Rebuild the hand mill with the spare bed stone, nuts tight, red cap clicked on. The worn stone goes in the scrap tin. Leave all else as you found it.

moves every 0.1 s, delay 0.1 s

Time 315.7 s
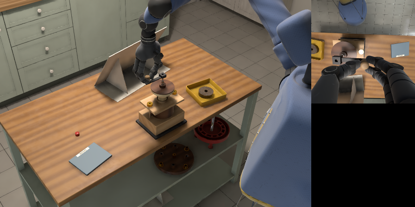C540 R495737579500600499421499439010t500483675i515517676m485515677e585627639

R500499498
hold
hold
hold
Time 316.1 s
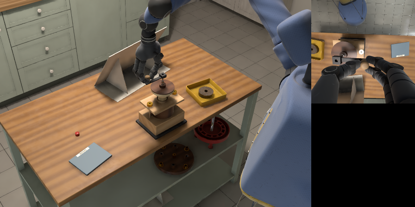C540 R495738579500600499421499439010t500483675i515517676m485515677e585627639

hold
R501500498501501500500
R500501497
R500502497501500501500
R500503498
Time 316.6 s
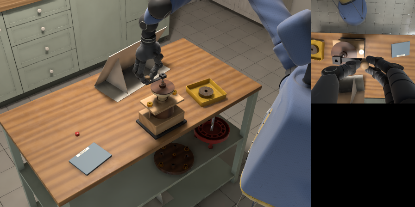C540 R494738579500600500420500440010t500483675i515517676m485515677e584628639

R501504498
R501505498
R501505498
R501504499
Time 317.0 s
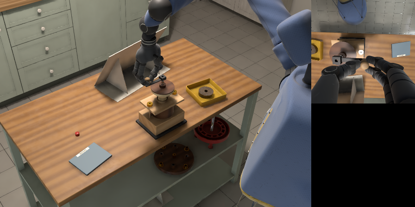C540 R494741579499600500420499440010t500483675i515517676m485515677e584629640

R501504499
R500504498
R500504498
R500504498
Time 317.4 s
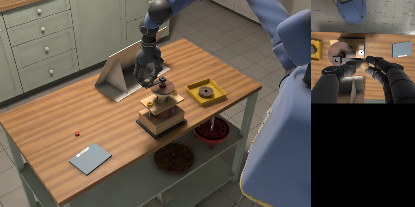C540 R495743579499600500420499440010t500483675i515517676m485515677e583630640

R501505498
R501505498
R500504498
R500503498
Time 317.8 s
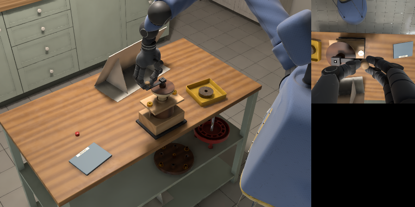C540 R495746579499600500420500440010t500484674i515517677m485515677e582632641

R500502499
R500498498
R501496498
hold
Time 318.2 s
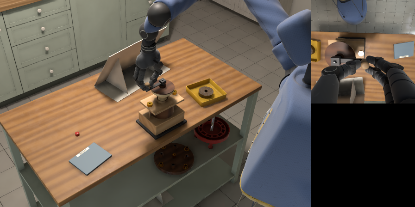C540 R494747579499600500420500440010t500484674i515517677m485515677e581632641

hold
hold
hold
R500499499499501500500
R501500500497501502500t500513495i500487495m500489496
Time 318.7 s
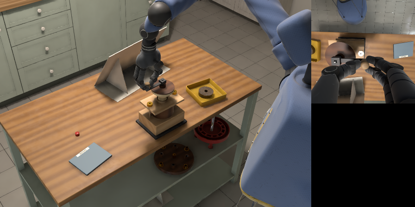C540 R495746579499600500420499440010t500484674i515517677m485515677e582632641

R502500500496501504500
R502500500
hold
hold
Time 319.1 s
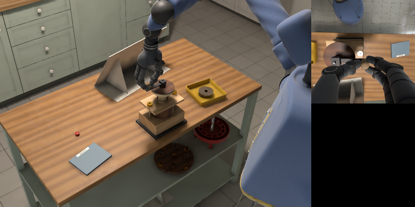C540 R495747579495600496420494441010t500484675i515517677m485515677e585635646

hold
hold
hold
hold
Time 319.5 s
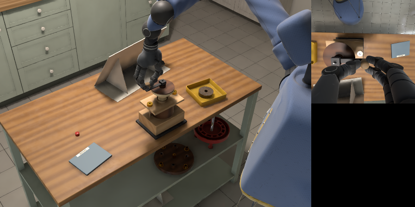C540 R495747579496600496420494441010t500484675i515517677m485515677e585635646

Rt500508497i500491497m500493497
Rt500502499i500498499m500498499
R501498499t500499500i500501500m500501500
R501497499t500498500i500502500m500502500
Rt500498500i500502500m500502500
R500495498t500500499i500500499m500500499
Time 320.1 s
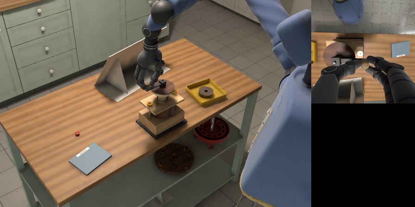C540 R495747579496600496420494441014t500482675i515519677m485517677e585635646

R501483499t500499500i500501500m500501500
R500472499i500501500m500501500
R490470497500499500500t500499500i500501500e501487490
R477478496500498500500t500497501i500501500m500503500e488489482
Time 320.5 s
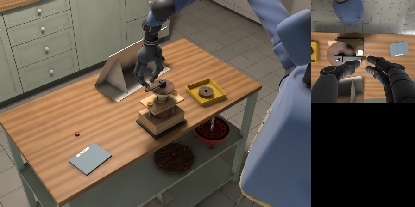C540 R495742579496600496420494441016t500481675i515520677m485518677e587632645

R460496493501496499500i500502501m500503501
R447511491501495500500t500497502m500503501
R442523491501494500500t500497501
R444528492501493501500i500501500e454519473
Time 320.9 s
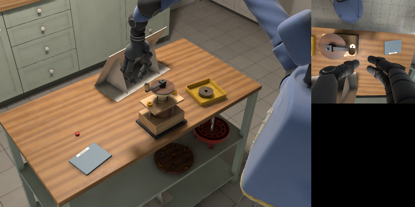C540 R479738577497600496423495436021t500478676i515522678m485521678e576631635

R446532491500492501500m500501500e455521472
R448534490500492502500e456524472
R448536491501492502500
R449538491501492502500
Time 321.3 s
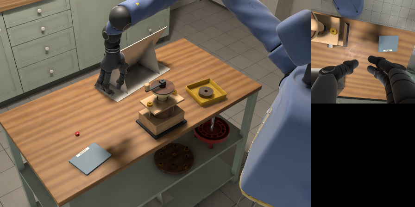C540 R455751574498600495431495428024t500476676i515523678m485522678e556639622

R450541491501492502500
R451543491501492502500e460536466
R454544492501492502500e462538465
R456545492501493502500e464542464
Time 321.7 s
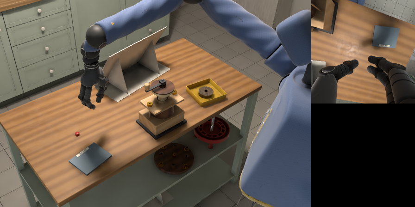C540 R432769571498600495440495420025t500476676i515523678m485523678e538653608

R461548493501494502500e467545466
R466548494501495502500e471551472
R478541496501496502500e478549484
R489532498
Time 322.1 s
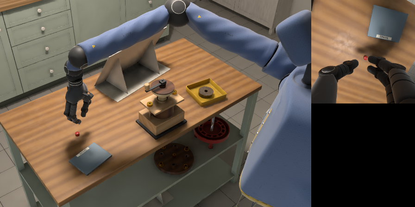C540 R415789568498600495448495415025t500476676i515523678m485523678e523671593

R497516499
R501504499500500501500
hold
hold
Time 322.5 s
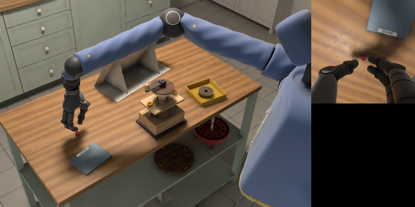C540 R412798568498600495449495414025t500476676i515523678m485523678e521679592

hold
hold
hold
R501499499
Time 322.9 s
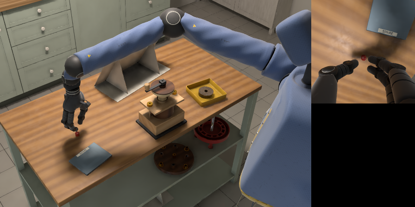C540 R412798568497600495449495414025t500476676i515523678m485523678e521679592

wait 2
R500508498
R500517498
R500522498
R500521498t500504500i500496500m500496500
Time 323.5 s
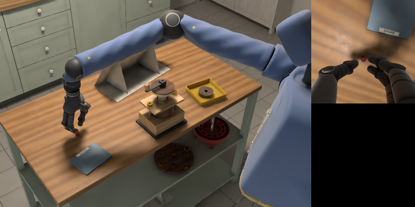C540 R412801568497600495449495414025t500476676i515523678m485523678e520682592

R501518498t500502500i500499500m500499500
R501512499t500506498i500495499m500495499
R501505499t500501500i500499500m500499500
R501501498t500505499i500496499m500496499
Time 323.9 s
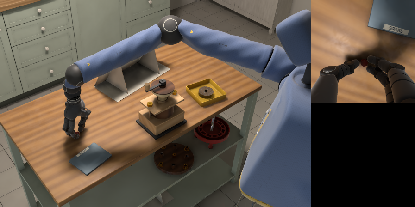C540 R411810568497600495449495414019t500479676i515520678m485520678e519687592

Rt500506499i500495499m500495499
Rt500510497i500492498m500492498
Rt500510496i500492497m500492497
Rt500510497i500492498m500492498
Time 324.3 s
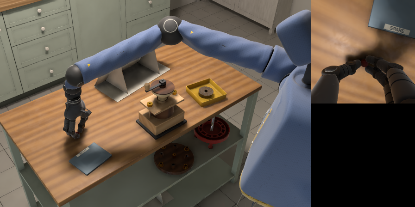C540 R411810568497600496449495414009t500484675i515516677m485516677e519688592

Rt500509497
hold
Rt500509496i500492497m500492497
Rt500510496
hold
R501498499
R501486499
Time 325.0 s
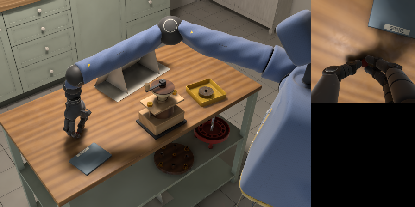C540 R411810568497600495449495414007t500485675i515515677m485514677e519688592

R504471501
R513458509
R524454519
R533455525
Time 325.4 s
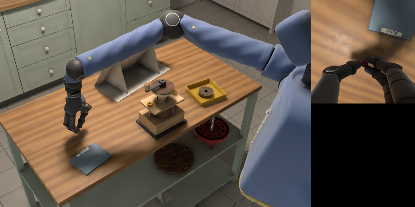C540 R414800569497600496449495414007t500485675i515515677m485514677e522680596

R540458527
R543461526
R546463525e535469538
R548464522e537470535
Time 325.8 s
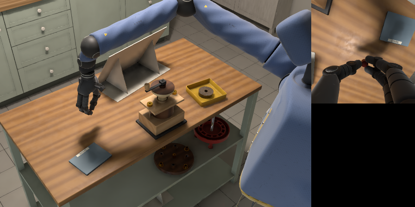C540 R429782581496600496449494414007t500485675i515515677m485514677e536665615

R550464520e538473534
R552466518e540476533
R553467516e541477531
R554468513e542479529
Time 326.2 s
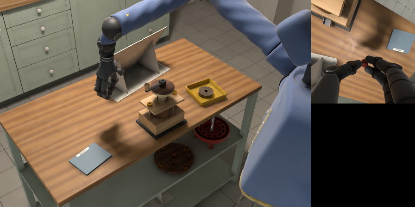C540 R451767590496600496449494414007t500485675i515515677m485514677e555651631

R555468510e543480527
R556470507e544482525
R556470505e545484523
R557471502500499498500e545485521
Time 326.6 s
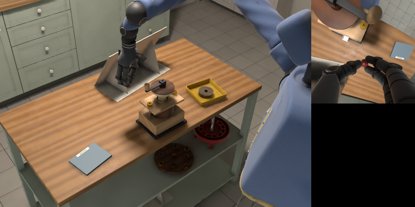C540 R474754595496600496449494414007t500485675i515515677m485514677e575641644

R557472499e545487519
R555473495e543488516
R552475492e540490513
R541481491e530493510
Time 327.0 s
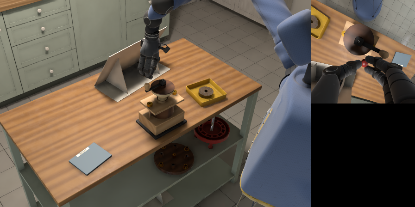C540 R499742595496600496450495414007t500485675i515515677m485514677e596635652

R528488493e520496507
R514495495499500498500e509499504
R505500497
hold
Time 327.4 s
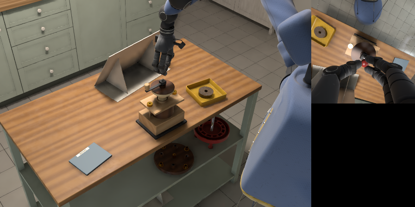C540 R512737593496600496450495414007t500485675i515515677m485514677e606632655

R500500499
hold
R501499498
hold
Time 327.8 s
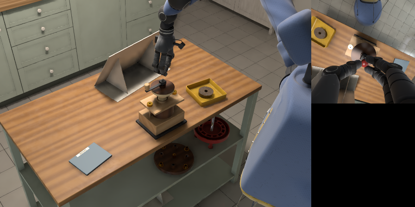C540 R512737593497600495450495414007t500485675i515515677m485514677e606632655

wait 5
R500498497
hold
R501499498
hold
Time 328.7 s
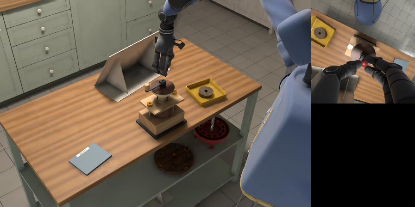C540 R512737592498600495450495414007t500485675i515515677m485514677e606632654

R501500498
R500504498
R500509497
R500510497
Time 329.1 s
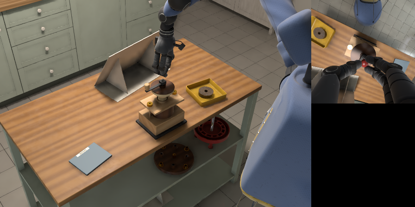C540 R512739592498600495450495414007t500485675i515515677m485514677e605633655

R501508498
R501504498
R501501498
hold
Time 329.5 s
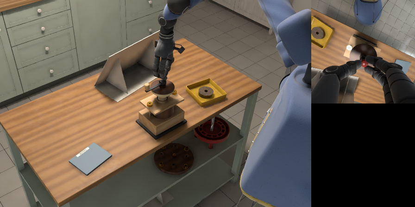C540 R512742592498600495450495414007t500485675i515515677m485514677e604635656

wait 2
R500500499
R500502499
R500504499
R501504498
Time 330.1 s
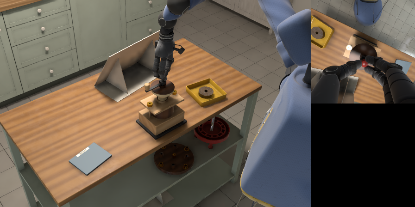C540 R512743592498600495450495414007t500485675i515515677m485514677e604635656

R501504498
R501503498t500509497i500491497
R501504498
R500506498
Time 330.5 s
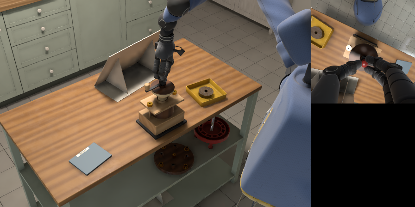C540 R512745592497600495450495414006t500485675i515515677m485514676e603636656

R500508499
R500507499
R501504498
hold
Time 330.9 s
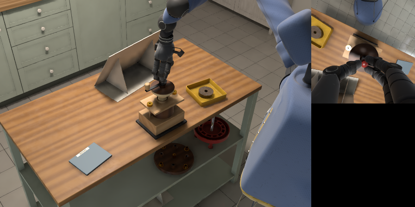C540 R511747592497600495450495414006t500485675i515514677m485514676e602637657

R501499498
hold
hold
hold
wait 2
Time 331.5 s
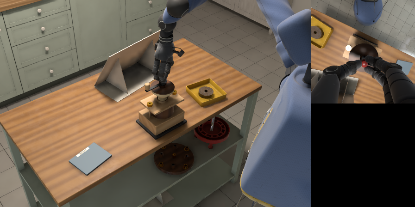C540 R511746592497600495450495414006t500485675i515514677m485514677e602637657

R501499498
R501498498
R501497498
R501497498
R501497498
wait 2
R500497498t500505498i500496498m500496499
R500496498t500500499i500499500m500499500
Rt500498500i500501500m500501500
